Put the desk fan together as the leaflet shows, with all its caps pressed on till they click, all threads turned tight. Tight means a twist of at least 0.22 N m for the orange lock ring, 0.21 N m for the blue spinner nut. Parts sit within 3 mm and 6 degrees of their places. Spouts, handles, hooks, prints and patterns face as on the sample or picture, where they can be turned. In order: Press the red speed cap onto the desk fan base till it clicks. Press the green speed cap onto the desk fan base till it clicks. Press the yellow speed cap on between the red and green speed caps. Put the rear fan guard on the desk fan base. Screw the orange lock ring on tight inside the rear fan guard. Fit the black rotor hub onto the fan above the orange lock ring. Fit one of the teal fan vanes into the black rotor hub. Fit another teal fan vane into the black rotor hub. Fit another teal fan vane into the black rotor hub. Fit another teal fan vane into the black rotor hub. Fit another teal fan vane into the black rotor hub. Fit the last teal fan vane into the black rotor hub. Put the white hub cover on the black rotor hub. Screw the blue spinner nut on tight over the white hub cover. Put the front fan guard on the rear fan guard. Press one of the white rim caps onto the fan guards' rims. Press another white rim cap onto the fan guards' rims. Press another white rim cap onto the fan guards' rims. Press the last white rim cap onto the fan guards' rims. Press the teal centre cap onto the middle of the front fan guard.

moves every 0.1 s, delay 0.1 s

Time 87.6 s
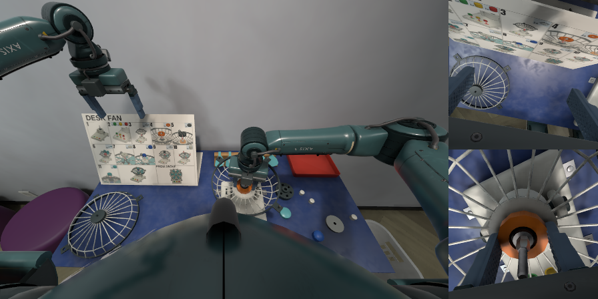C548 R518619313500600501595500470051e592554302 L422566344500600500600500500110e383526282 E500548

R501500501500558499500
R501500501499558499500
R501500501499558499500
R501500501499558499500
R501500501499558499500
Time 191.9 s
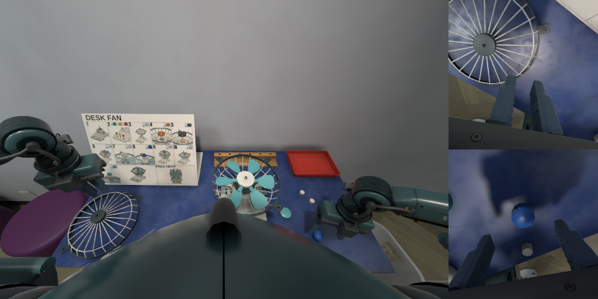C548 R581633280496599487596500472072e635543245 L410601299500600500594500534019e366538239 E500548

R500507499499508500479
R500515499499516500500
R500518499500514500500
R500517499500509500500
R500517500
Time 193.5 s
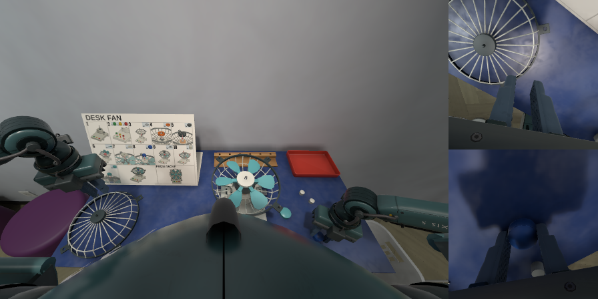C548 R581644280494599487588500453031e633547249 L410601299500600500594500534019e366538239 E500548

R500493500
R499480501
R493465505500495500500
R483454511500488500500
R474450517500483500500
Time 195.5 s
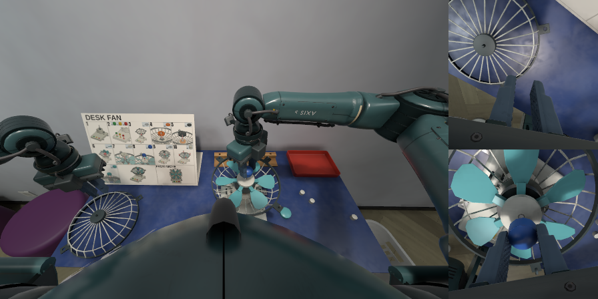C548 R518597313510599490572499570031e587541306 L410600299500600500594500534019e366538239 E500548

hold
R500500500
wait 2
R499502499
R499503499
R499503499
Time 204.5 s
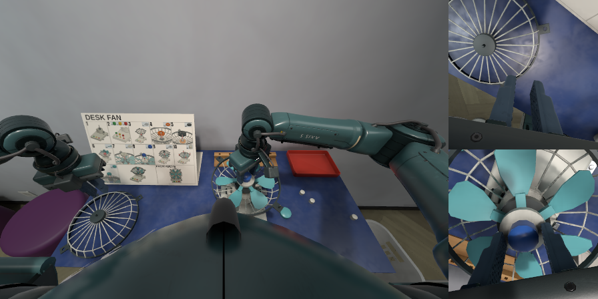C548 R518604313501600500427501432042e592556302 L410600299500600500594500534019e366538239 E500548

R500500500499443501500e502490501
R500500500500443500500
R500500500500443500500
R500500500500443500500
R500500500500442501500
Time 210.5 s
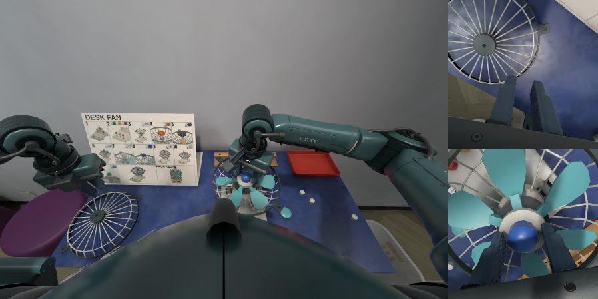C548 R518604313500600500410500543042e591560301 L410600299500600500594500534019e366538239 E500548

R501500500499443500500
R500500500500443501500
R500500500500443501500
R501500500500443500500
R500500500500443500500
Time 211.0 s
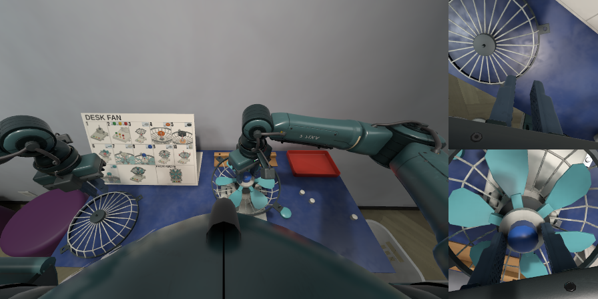C548 R518604313500600500420500440042e592556302 L410600299500600500594500534019e366538239 E500548

R500500500500443500500
R500500500500443501500
R500500500500443501500
R500500500500443500500
R500500500500443500500
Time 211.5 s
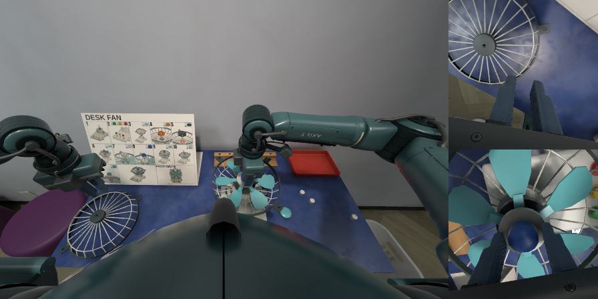C548 R518604313500600500516500401042e592552302 L410600299500600500594500534019e366538239 E500548

R500500500500443500500
R500500500500443500500e502491501
R500500500500443500500
R500500500499443500500
R500499500499443500500
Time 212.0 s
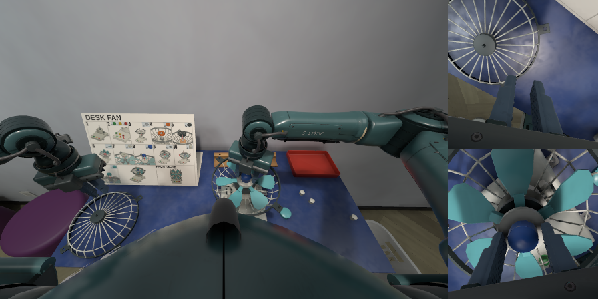C548 R518604313500600501595500469042e592548303 L410600299500600500594500534019e366538239 E500548

R500500500500443501500
R500500500500443501500
R500500500500442500500
R500500500500445500500
R500500500500465500500
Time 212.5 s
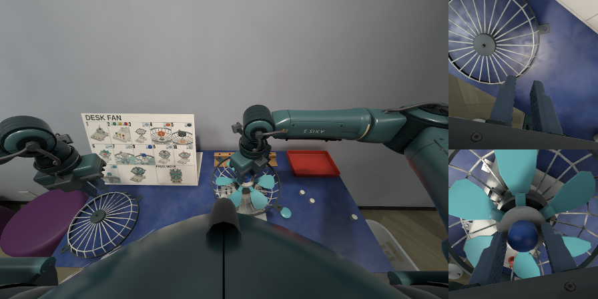C548 R518604313500600500572500570042e593546303 L410600299500600500594500534019e366538239 E500548

R500500500500487500500
hold
hold
R500500500500501500460
R500500500500501500460
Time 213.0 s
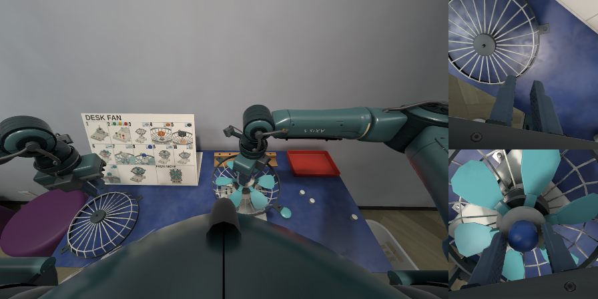C548 R518604313500600500555500583042e593545303 L410600299500600500594500534019e366538239 E500548

R500500500500500500460
R500500500500500500466
hold
hold
R500500500500502500500
R500500500500520500500
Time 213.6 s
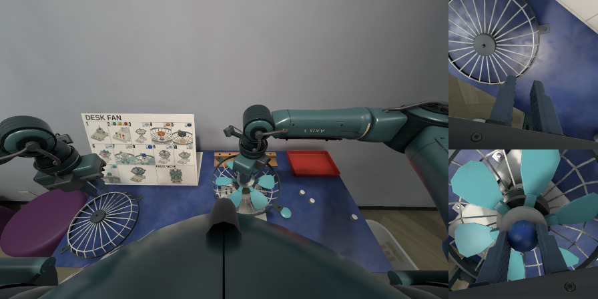C548 R518604313500600500556500583031e593545303 L410600299500600500594500534019e366538239 E500548

R500500500500541500500
R500500500500551500500
R500500500500552500500e499501500
R500500500500553499500
R500500500500553499500
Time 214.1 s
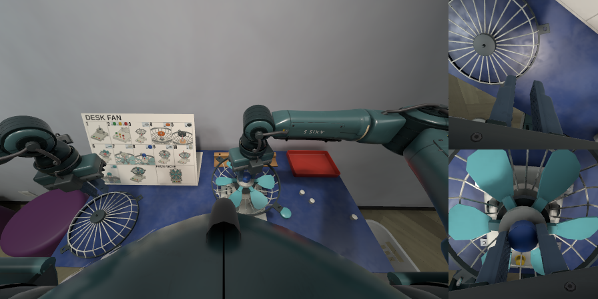C548 R518604313500600500599500517031e593547303 L410600299500600500594500534019e366538239 E500548

R500500500500553499500
R500500500500553499500
R500500500500553499500
R500500500500553499500
R500500500500553499500
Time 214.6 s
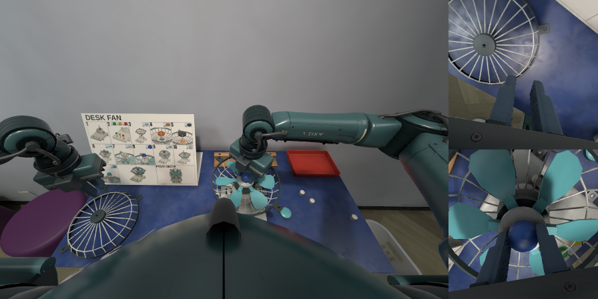C548 R518604313500600501566501425031e592549303 L410600299500600500594500534019e366538239 E500548

R500500500499552499500
R500500500499552500500
R500500500499553500500
R500500500499553500500
R500500500499553500500
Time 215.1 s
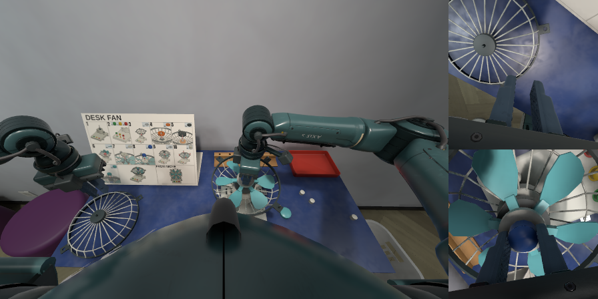C548 R518604313500600501472501404031e592553302 L410600299500600500594500534019e366538239 E500548

R500500500499553500500
R500500500499553500500
R500500500499553500500
R500500500499553500500e499504499
R500500500499553500500
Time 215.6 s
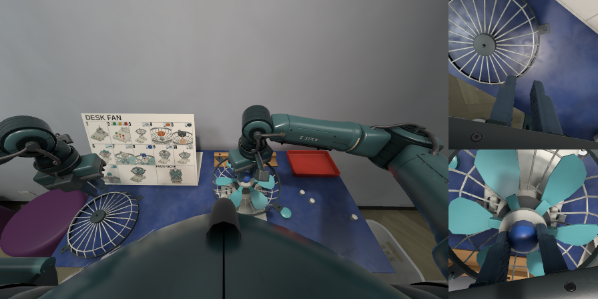C548 R518604313500600500404500472031e592557301 L410600299500600500594500534019e366538239 E500548

R500500500500553500500
R500500500500553500500
R500500500500552500500
R499500500500552500500
R499500500500551500500
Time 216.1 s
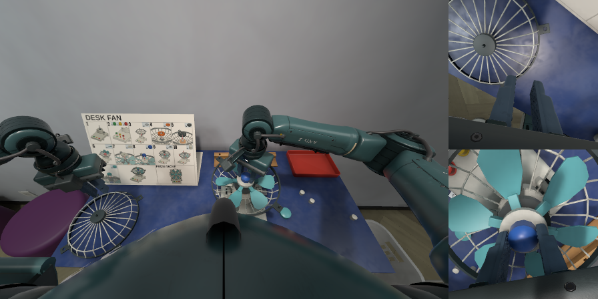C548 R518605313500600500425500566031e591561300 L410601299500600500594500534019e366538239 E500548

R499500500500533500500
R500500500500512500500
hold
hold
R499500500500500500511
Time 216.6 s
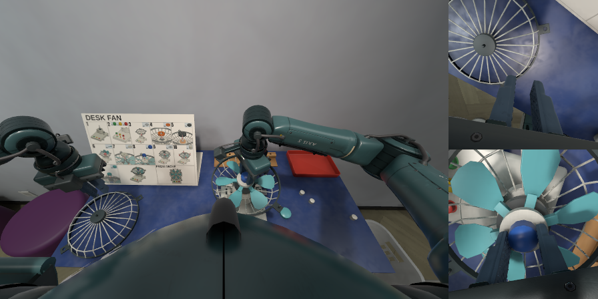C548 R518605313500600500457500590031e591563300 L410601299500600500594500534019e366538239 E500548

hold
hold
hold
R501500500500488500500
R500500500500466500500
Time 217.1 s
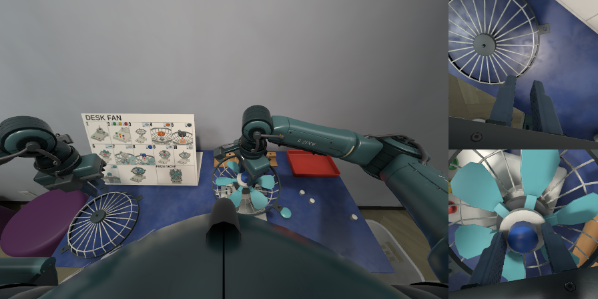C548 R518605313500600500455500589042e591563300 L410601299500600500594500534019e366538239 E500548

R500500500500449500500
R500500500500444500500
R501500500500443500500
R501500500500443500500
R500500500500443500500
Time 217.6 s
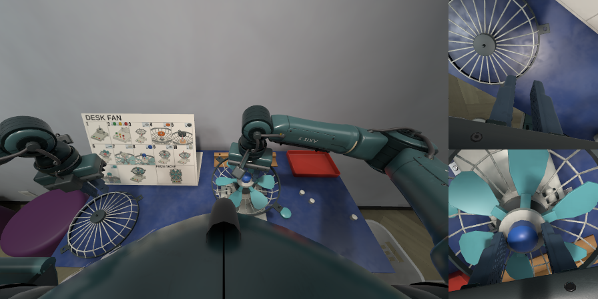C548 R518605313500600500401500513042e591559301 L410601299500600500594500534019e366538239 E500548

R500500500500443500500
R500500500499443500500
R500500500499443500500
R500500500500443501500
R500500500500443501500
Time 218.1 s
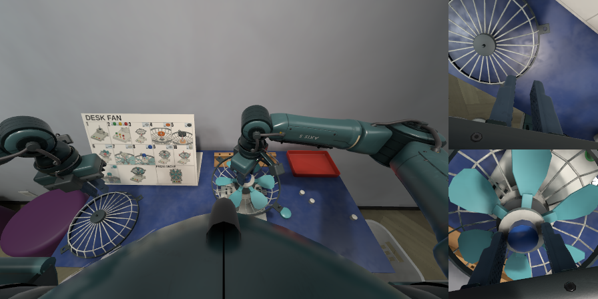C548 R518605313501600500443500418042e591555302 L410601299500600500594500534019e366538239 E500548

R500500500500443500500
R500500500500443500500
R500500500500443500500e501490502
R500500501500443500500
R500500500499443500500
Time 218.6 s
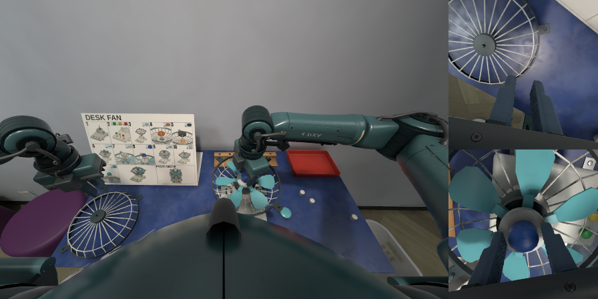C548 R518604313501600501546500411042e592551303 L410600299500600500594500534019e366537239 E500548

R500500500499443500500
R500500500500443501500
R500500500500443501500
R500500500500443500500
R500500500500443500500
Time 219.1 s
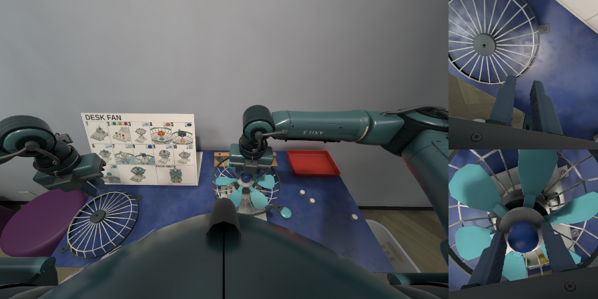C548 R518604313500600501600500500042e593548303 L410600299500600500594500534019e366538239 E500548

R500500500500443500500
R500500500500442500500
R500500500500454500500
R500500500500477500500
hold
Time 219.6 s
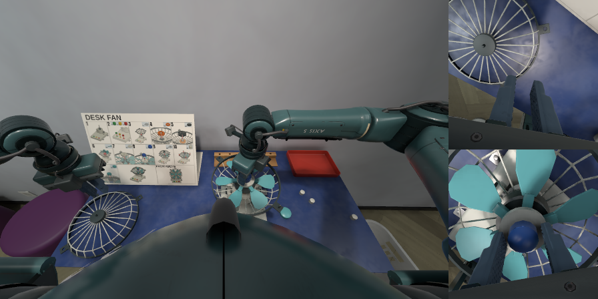C548 R518604313500600500558500582042e593545303 L410600299500600500594500534019e366538239 E500548

R500500500500499500500
hold
hold
R500500500500501500460
R500500500500500500460
R500500500500500500463
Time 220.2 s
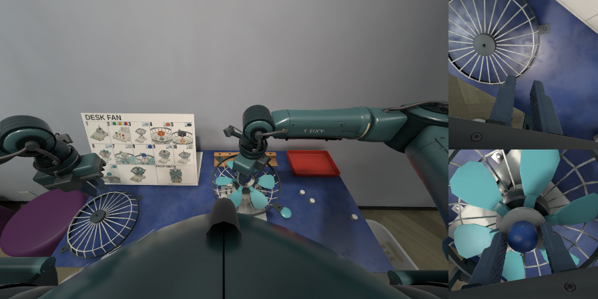C548 R518604313500600500556500583037e593545303 L410600299500600500594500534019e366538239 E500548

hold
R500500500500511500500
R500500500500534500500
R500500500500551500500e499501500
R500500500500556500500
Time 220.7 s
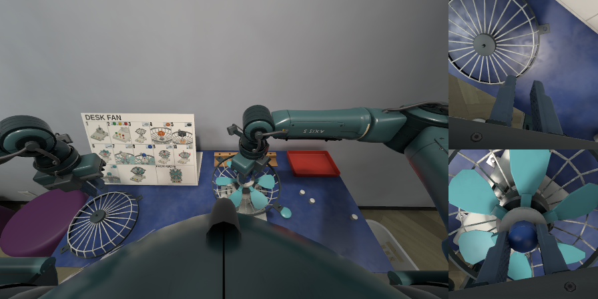C548 R518604313500600500574500567031e593546303 L410600299500600500594500534019e366538239 E500548

R500500500500557500500
R500500500500557500500
R500500500500557500500
R500500500500557499500
R500500500500557499500
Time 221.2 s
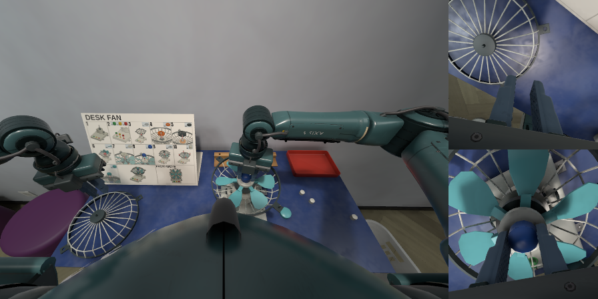C548 R518605313500600501594501466031e593548303 L410600299500600500594500534019e366538239 E500548

R500500500500557499500
R500500500500557499500
R500500500499557499500
R500500500499558500500
R500500500499557500500
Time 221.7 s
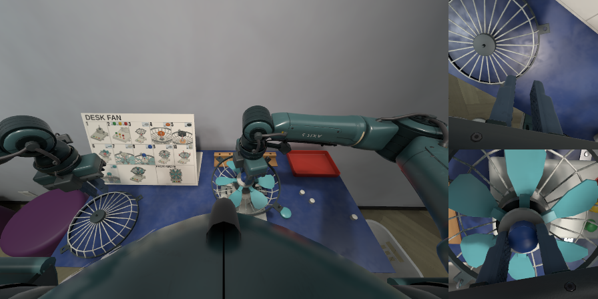C548 R518605313500600501514501401031e592552302 L410600299500600500594500534019e366538239 E500548

R500500500499557500500
R500500500499557500500e498502500
R500500500499557500500
R500500500499558500500
R500500500499557500500
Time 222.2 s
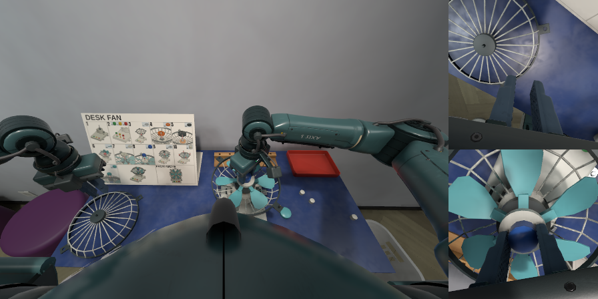C548 R518605313500600500419501442031e592555302 L410600299500600500594500534019e366538239 E500548

R500500500499557500500
R500500500500557500500
R500500500500557500500
R500500500500557500500
R500500500500557500500
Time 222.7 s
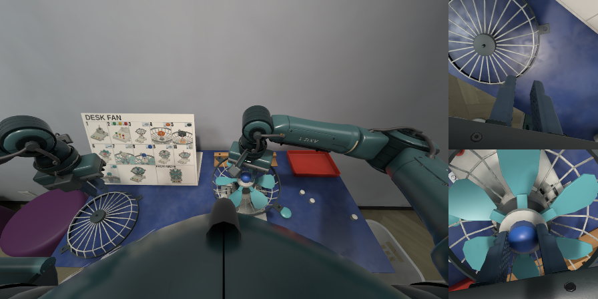C548 R518605313500600500411500545031e591559301 L410600299500600500594500534019e366538239 E500548

R500500500500547500500
R500500500500524500500
hold
hold
R500500500500500500511
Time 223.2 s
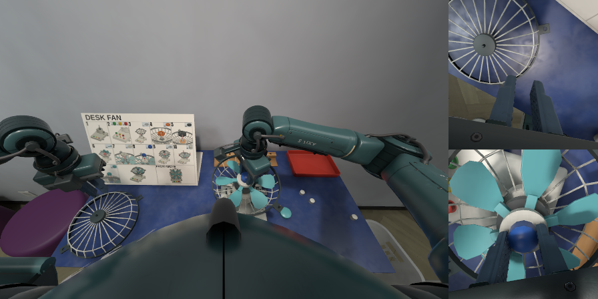C548 R518605313500600500456500590031e591563300 L410600299500600500594500534019e366538239 E500548

hold
hold
hold
R500500500500497500500
R500500500500478500500
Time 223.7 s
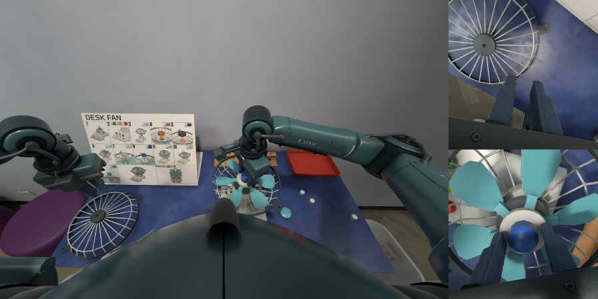C548 R518605313500600500456500590042e591563300 L410600299500600500594500534019e366538239 E500548

R500500500500456500500
R500500500500445500500
R500500500500443500500
R500500500500443500500
R500500500499443500500
